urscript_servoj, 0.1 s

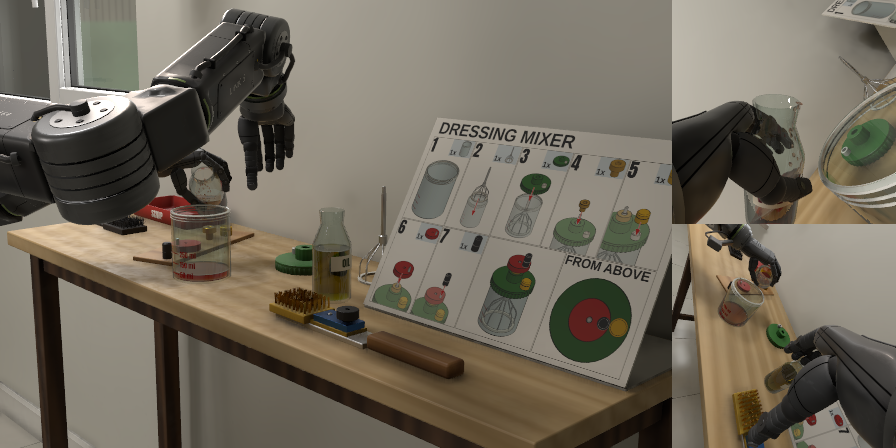R joints 47 84 -28 114 106 -69 -16, 447 -321 211, 6 6 -100, 70 70 9, 81, tips 13 -10 103, 18 89 104, 3 90 105, -11 90 102, -24 88 86. L joints 42 23 -50 110 1 -54 39, 601 1 124, 62 -19 -76, -67 37 -64, 37, tips 16 -9 104, 18 -57 105, 4 -60 106, -11 -63 102, -23 -60 91. Torso joints 682. Base. Camera -256 -1255 394, 65 73 -21, 74 -67 1
servoj([0.8271, 1.4698, -0.4867, 1.9984, 1.8499, -1.2043, -0.2850]) # right
rq_move(0) # right
set_thumb([0.013, -0.010, 0.103]) # right
set_index([0.018, 0.089, 0.104]) # right
set_middle([0.003, 0.090, 0.105]) # right
set_ring([-0.011, 0.090, 0.102]) # right
set_little([-0.024, 0.088, 0.086]) # right
servoj([0.7339, 0.4002, -0.8643, 1.9153, 0.0204, -0.9390, 0.6739]) # left
rq_move(138) # left
set_thumb([0.016, -0.009, 0.104]) # left
set_index([0.018, -0.057, 0.105]) # left
set_middle([0.004, -0.060, 0.106]) # left
set_ring([-0.011, -0.063, 0.102]) # left
set_little([-0.023, -0.060, 0.091]) # left
set_torso([0.682])
set_base([0.000, 0.000, 0.0000])

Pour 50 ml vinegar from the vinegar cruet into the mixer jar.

servoj([0.7243, 0.4014, -0.8001, 1.8948, 0.1700, -0.9286, 0.7311]) # left
rq_move(184) # left
set_thumb([0.017, -0.052, 0.089]) # left
set_index([0.017, -0.033, 0.097]) # left
set_middle([0.004, -0.046, 0.100]) # left
set_ring([-0.010, -0.058, 0.101]) # left
set_little([-0.023, -0.058, 0.091]) # left
set_base([0.000, 0.000, -0.0006])
